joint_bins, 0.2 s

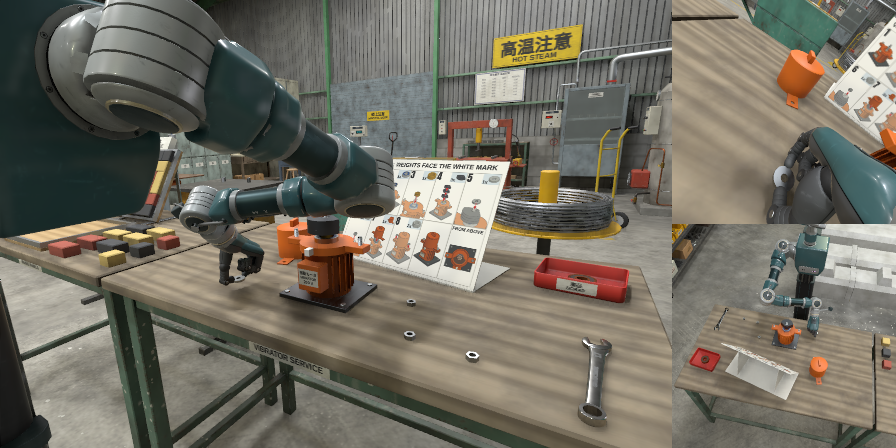R joints 66 10 -105 111 -157 88 -67, 401 143 870, 0 14 -99, 100 -1 0, 15, tips 17 26 106, 18 66 108, 6 45 65, -10 42 58, -22 41 52. Torso joints 758. Base. Camera -159 -489 1190, 82 53 -23, 53 -85 -4

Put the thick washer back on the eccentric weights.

134 129 133 135 136 134 126 29 128 128 128 128 128 128 128 128 128 128 128 128 128 128 128 128 128 128 128
